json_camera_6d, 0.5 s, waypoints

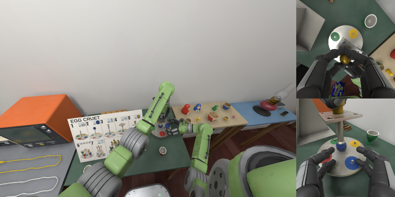R 152 213 774, -85 5 52, 37 -64 67, 54, tips 18 -35 146, 18 35 146, -18 35 146, -18 -36 146. L 99 131 705, 0 73 68, 72 -47 51, 0, tips 20 2 143, 18 -8 145, -18 -2 144, -18 7 145. Base. Camera 1530, 0 -73 -69
{"right": {"position": [0.152, 0.213, 0.774], "rotation": [-0.363, -0.767, -0.529, 0.374, -0.640, 0.672], "gripper": 0.054, "thumb": [0.018, -0.035, 0.146], "index": [0.018, 0.035, 0.146], "middle": [-0.018, 0.035, 0.146], "ring": [-0.018, -0.036, 0.146]}, "left": {"position": [0.099, 0.131, 0.705], "rotation": [-0.693, -0.492, 0.526, 0.721, -0.475, 0.505], "gripper": 0.000, "thumb": [0.020, 0.002, 0.143], "index": [0.018, -0.008, 0.145], "middle": [-0.018, -0.002, 0.144], "ring": [-0.018, 0.007, 0.145]}, "base": [0.000, 0.000, 0.000]}

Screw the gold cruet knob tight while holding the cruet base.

{"right": {"position": [0.151, 0.226, 0.780], "rotation": [-0.381, -0.764, -0.520, 0.363, -0.641, 0.676], "gripper": 0.054, "thumb": [0.018, -0.035, 0.146], "index": [0.018, 0.035, 0.146], "middle": [-0.018, 0.034, 0.147], "ring": [-0.018, -0.038, 0.147]}, "left": {"position": [0.098, 0.128, 0.706], "rotation": [-0.464, -0.608, 0.644, 0.886, -0.317, 0.339], "gripper": 0.000, "thumb": [0.018, -0.020, 0.129], "index": [0.018, 0.031, 0.117], "middle": [-0.018, 0.032, 0.117], "ring": [-0.018, -0.032, 0.117]}, "base": [0.000, 0.000, 0.000]}
